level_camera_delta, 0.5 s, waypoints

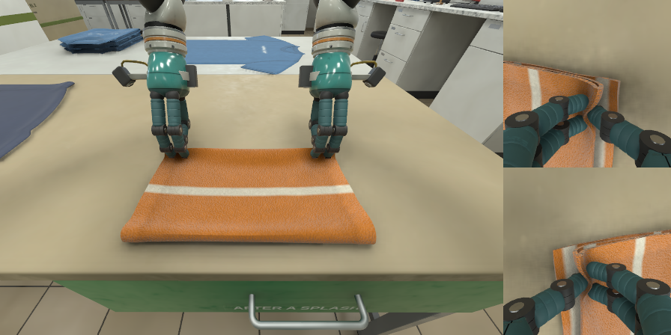R 122 213 278, 0 91 -41, 1 -41 -91, 0, tips 0 -8 144, 12 7 146, -12 8 146. L -129 213 279, 0 91 -41, -1 41 91, 0, tips 0 9 145, 12 -7 146, -12 -6 147. Base. Head 0 43. Camera 438, 0 68 73, 100 0 0

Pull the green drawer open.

R500500504503500500535t500482501i500518500m500518501 L499501503503500500535t500518500i500481500m500481499 B500500500
